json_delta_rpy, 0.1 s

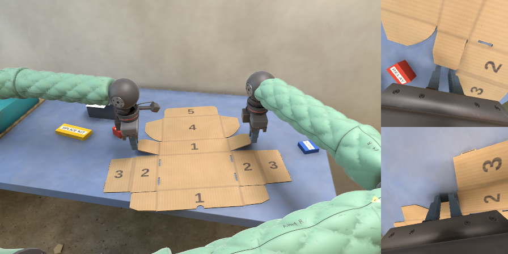R 814 -383 838, 14 5 -99, -93 -33 -15, 20. L 664 -12 838, 13 6 -99, -90 -41 -15, 20. Camera -33 -470 1466, 77 28 -57, 32 -95 -3

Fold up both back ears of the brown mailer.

{"right": {"position": {"x": -3.1, "y": 8.8, "z": 6.4}, "rotation": {"roll": 2.5, "pitch": 2.3, "yaw": 0.7}}, "left": {"position": {"x": 3.0, "y": -8.6, "z": 6.9}, "rotation": {"roll": -3.1, "pitch": 0.4, "yaw": -1.1}}}
